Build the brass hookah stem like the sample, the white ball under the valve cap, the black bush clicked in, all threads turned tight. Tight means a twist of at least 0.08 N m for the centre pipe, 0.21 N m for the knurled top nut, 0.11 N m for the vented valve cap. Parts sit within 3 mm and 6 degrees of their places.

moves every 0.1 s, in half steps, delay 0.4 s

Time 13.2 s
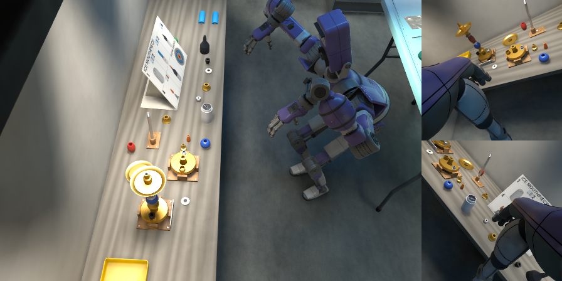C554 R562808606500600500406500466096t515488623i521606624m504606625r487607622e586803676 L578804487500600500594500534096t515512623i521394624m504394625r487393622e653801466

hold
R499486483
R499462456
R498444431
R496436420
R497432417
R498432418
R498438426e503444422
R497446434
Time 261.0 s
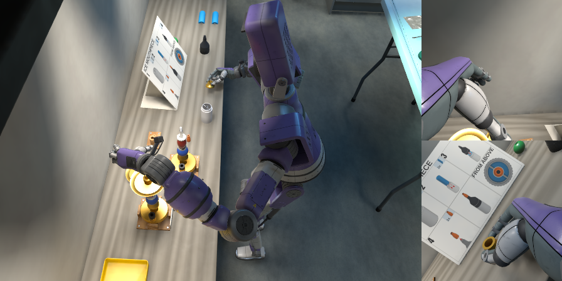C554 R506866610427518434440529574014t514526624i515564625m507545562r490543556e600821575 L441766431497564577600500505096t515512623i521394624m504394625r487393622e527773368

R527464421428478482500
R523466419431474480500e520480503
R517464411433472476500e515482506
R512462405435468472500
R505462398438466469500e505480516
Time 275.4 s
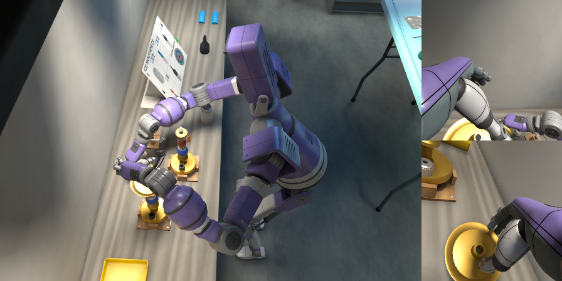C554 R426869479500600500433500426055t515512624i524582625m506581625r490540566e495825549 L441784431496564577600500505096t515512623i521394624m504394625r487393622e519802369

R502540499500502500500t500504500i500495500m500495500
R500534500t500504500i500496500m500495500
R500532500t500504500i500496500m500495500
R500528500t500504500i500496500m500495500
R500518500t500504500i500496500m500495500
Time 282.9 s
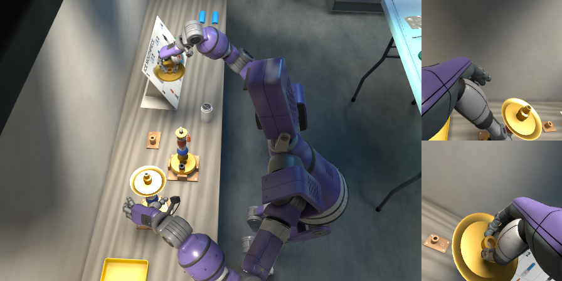C554 R462787545500600500401500514020t516529624i524563625m506564625r490543556e538788561 L455784391497564577600500505096t515512623i521394624m504394625r487393622e533802328

B489528500
B490525500
B492520499
B493516500
B495512500
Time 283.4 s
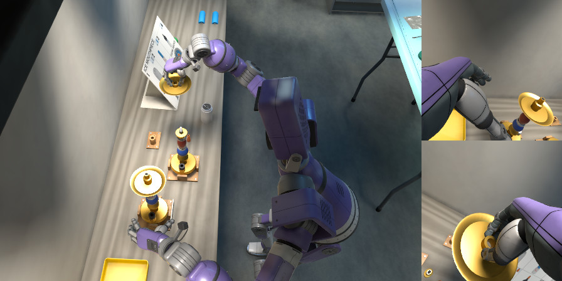C554 R469787527500600500401500514020t516529624i524563625m506564625r490543556e545788542 L462784372497564577600500504096t515512623i521394624m504394625r487393622e539802309

B497508500
hold
hold
hold
hold
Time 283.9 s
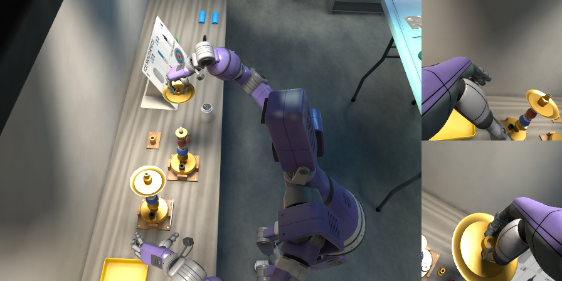C554 R473787517500600500401500514020t516529624i524563625m506564625r490543556e549788532 L465784362497564577600500504096t515512623i521394624m504394625r487393622e543802299

hold
hold
hold
R499502498500498500500
R495510491500486500500
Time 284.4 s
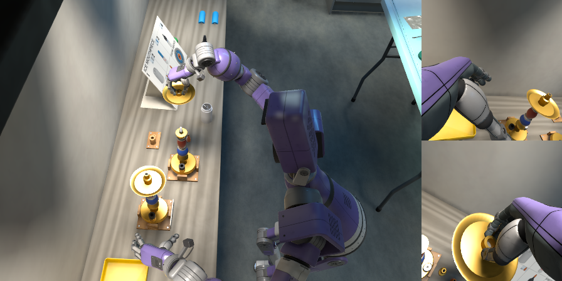C554 R473787516500600500401500514020t516529624i524563625m506564625r490543556e549788531 L465784362497564577600500504096t515512623i521394624m504394625r487393622e543802299

R491520482500470500500
R485532474500456500500m500489494
R480540467500448500500
R478542464498444501500
R480538467498448501500
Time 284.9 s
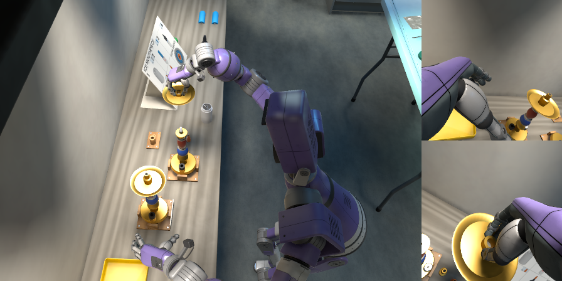C554 R473788515500600500401500511020t516529624i524563625m506564625r490543556e549789531 L466784361497564577600500504096t515512623i521394624m504394625r487393622e543802298

R485530474498458501500
R490522480500468500500
R494512489500482500500
hold
hold
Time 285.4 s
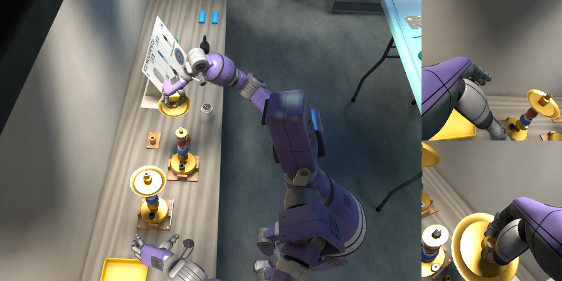C554 R468797507500600500405500467020t516529624i524563625m507564625r490543556e547794530 L465784361497564577600500504096t515512623i521394624m504394625r487393622e543802298

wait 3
R501498502
hold
hold
R500498500
hold
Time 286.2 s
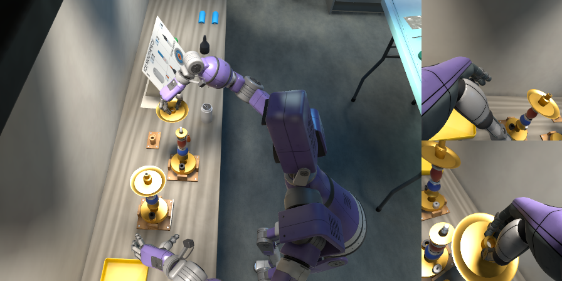C554 R467801505500600500411500454020t516529624i524563625m507564625r490543556e545795528 L466784361497564577600500504096t515512623i521394624m504394625r487393622e543802298

R502498496
R510500480
R519500463
R525500453499500498500
R527500449
R525502450497500500500
R523502452
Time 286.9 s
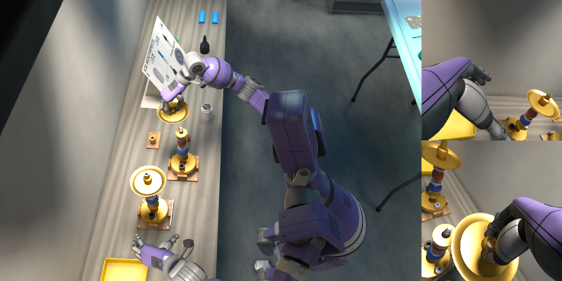C554 R468800502500600500411500454020t516529624i524563625m507564625r490543556e546795528 L465784361497564577600500504096t515512623i521394624m504394625r487393622e543802298

R519506460
R515510471499500498500
R508518484
R504524495
R500528500
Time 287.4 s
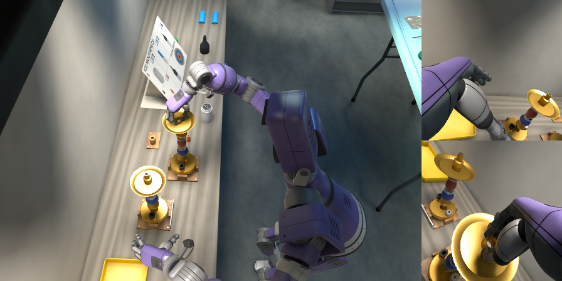C554 R474801490500600499411499454020t516529624i524563625m507564625r490543556e547797529 L466784361497564577600500504096t515512623i521394624m504394625r487393622e543802298

R500526500
R500530500
R500528500
R500520500
hold
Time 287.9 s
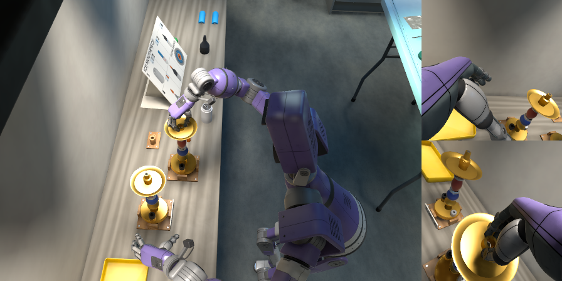C554 R476806487501600498411500454020t516529624i524563625m507564625r490543556e549799530 L466784361497564577600500504096t515512623i521394624m504394625r487393622e543802298

hold
Rt501520494i499493498m499489496
Rt500515495i499494498m499492497
R500500500t500505499i500498500m500497499
Rt500499500i500501500m501500500
Rt501499500m501501500
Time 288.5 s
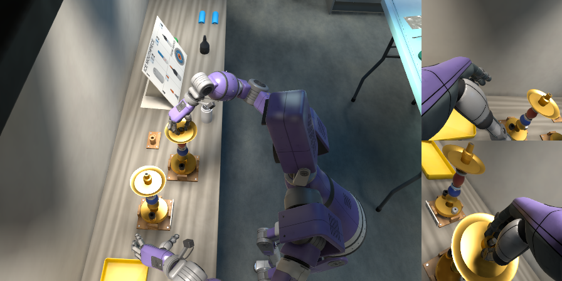C554 R476811487501600498411500454020t516529624i524563625m507564625r490543556e552801530 L466784361497564577600500504096t515512623i521394624m504394625r487393622e543802298

R500494500t501498500i500502500m500502500
R500470500t500498500i500503500m500502500
R498444507500502500500t500495500i500507500m500506500r500499502e483474498
R487442533500508500500t499490500i500512500m500511500r500499505e483472498
R476462564497516500500t499486500i500515500m499516500r500499505e493478500
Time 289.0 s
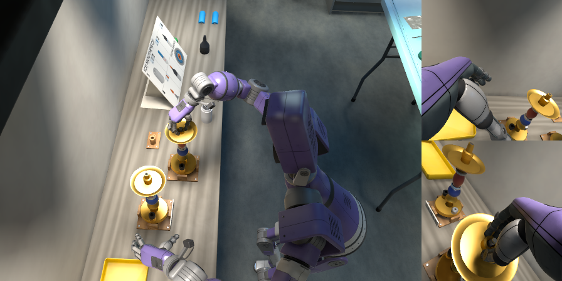C554 R476811487501600498411500454023t515526625i524564626m507565625r490543556e552801530 L466784361497564577600500504096t515512623i521394624m504394625r487393622e543802298

R467492591496524498500t500488500i500513500r500499506
R468520606497528500500r500499505
R480558601497528500500t500497500r500499504
R496584586499526498500m500501500r500499503
R512606564500522500500
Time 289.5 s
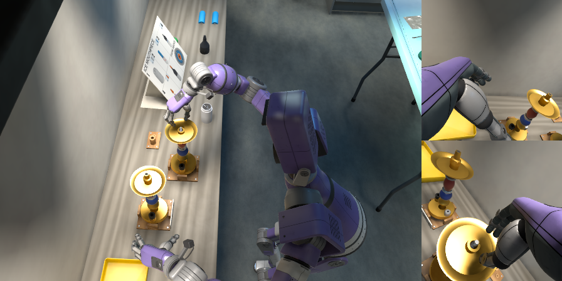C554 R473801493501600497409500459044t515517625i524576626m507576625r490542560e549797530 L466784361497564577600500504096t515512623i521394624m504394625r487393622e543802298

R521616544500518500500
R528622526501516502500
R529620515501516502500
R529624505503516500500e550488512
R525624496502520499500
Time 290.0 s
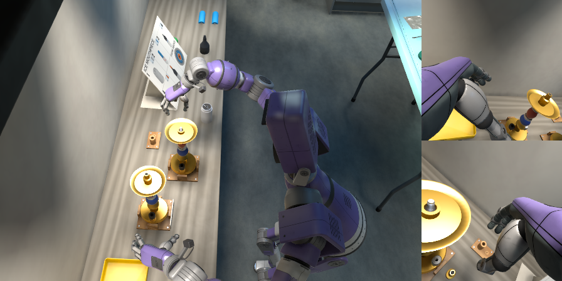C554 R470817516501600495402500481059t515510625i524584626m506584625r490540566e559799534 L466784361497564577600500504096t515512623i521394624m504394625r487393622e543802298

R513620485504526499500
R502606473506532501500
R490574470506534501500
R482542473506532501500
R484516482504520499500
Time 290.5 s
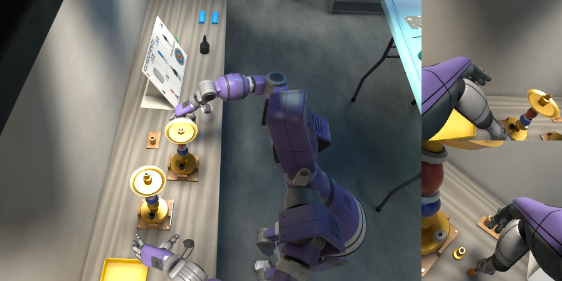C554 R477848520500600496400500496059t515510625i524584626m506584625r490540566e574799538 L466784361497564577600500504096t515512623i521394624m504394625r487393622e543802298

hold
hold
hold
R500526500t500505500i500495500m500495500
R499550498
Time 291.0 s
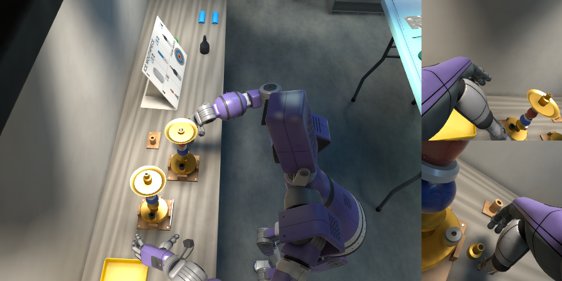C554 R475865514500600500402500521059t515510625i524584626m506584625r490540566e570811533 L465784361497564577600500504096t515512623i521394624m504394625r487393622e543802298

R499558498m500495500
R498548501498502501500t500504500i500495500m500495500
R500546500t500504500i500495500m500495500
R500540500t500504500i500494500m500495500
R500526500t500504500i500494500m500495500
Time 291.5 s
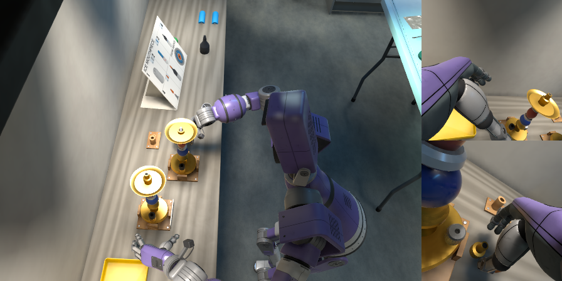C554 R474870513500600500402500521053t515513625i524580626m506580625r490540566e569813532 L466784361497564577600500504096t515512623i521394624m504394625r487393622e543802298

Rt500504500i500494500m500495500
R500500500t500505500i500494500m500495500
Rt500505500i500494500m500495500
Rt500505500i500494500m500495500
Rt500505500i500494500m500495500
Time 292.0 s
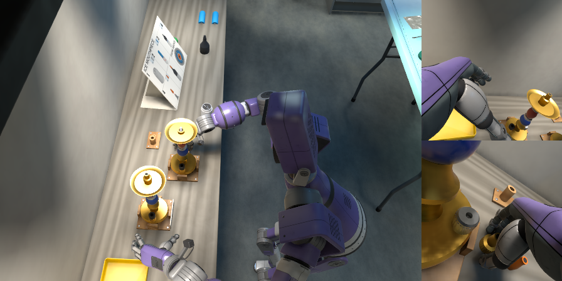C554 R474881514500600499402500522040t515518625i524573626m506573625r490540566e569818530 L466784361497564577600500504096t515512623i521394624m504394625r487393622e543802298

Rt500505500i499493500m500495500
Rt500501500i499498500m500495500
Rt500505499i499497499m500499499
Rt501512497i499495498m500497498r500501498
Rt501519495i499491497m500495497r500500497
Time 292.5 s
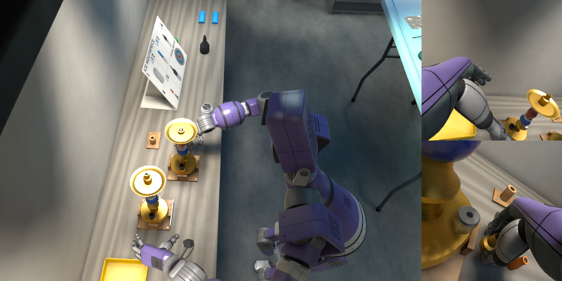C554 R474881514500600500403500522025t515525625i524564626m506566625r490540566e569818530 L466784361497564577600500504096t515512623i521394624m504394625r487393622e543802298

Rt502519495m500493497
R500500500500498500500t502519495i499490497m500491497r500500497
Rr500500497
Ri498490497
R500496500r500500497
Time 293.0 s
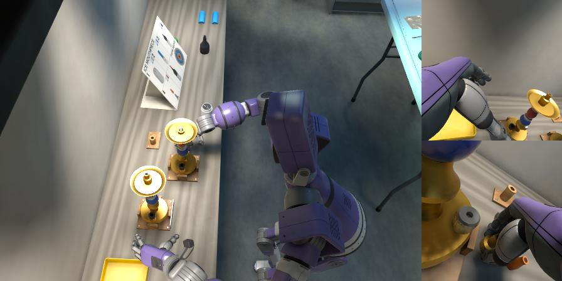C554 R474881514500600500403500522022t515526625i524562626m506564625r490541565e569818530 L466784361497564577600500504096t515512623i521394624m504394625r487393622e543802298

R500476500
R504452502498498501500
R514430505494488502500r500501497
R523418507488480501500
R525400513488478501500
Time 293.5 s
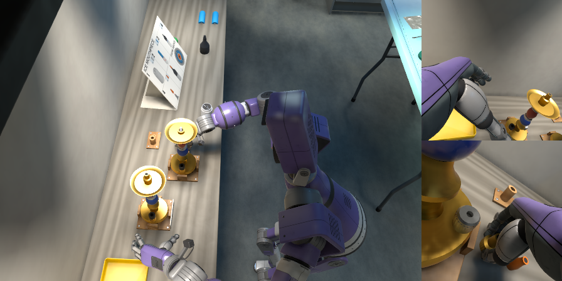C554 R474881513500600500402500521021t515527625i524562626m507564625r490540560e569818530 L466784361497564577600500504096t515512623i521394624m504394625r487393622e543802298

R523386517490480500500r500501499
R512376516
R500374510500496500500
R488372504504502499500
R480372500507506500500
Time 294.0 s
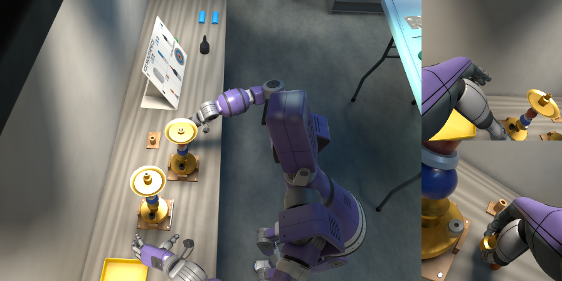C554 R478863515499600494401500511021t515527625i524562626m507564625r490541557e574804536 L466784361497564577600500504096t515512623i521394624m504394625r487393622e543802298

R475378497509510498500e443520488
R474382495509510498500
R478402497507508500500
R486430498504506499500
R493464500
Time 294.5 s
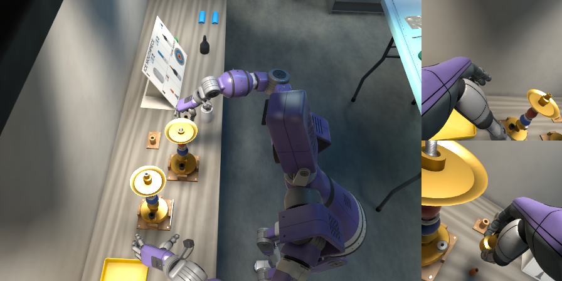C554 R478831517499600494400500507021t515527625i524562626m507564625r490542556e574795538 L466784361497564577600500504096t515512623i521394624m504394625r487393622e543802298

R497486500
hold
hold
R500492500 L500492500
R500474500501500502500e496490495 L503476500e499486506
